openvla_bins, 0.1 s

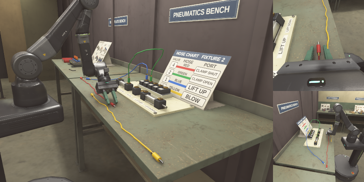R -126 56 973, 36 81 -46, -87 12 -47, 32. Base. Camera 356, 3 -96 -29

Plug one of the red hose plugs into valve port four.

128 129 128 128 128 128 75 128 128 128
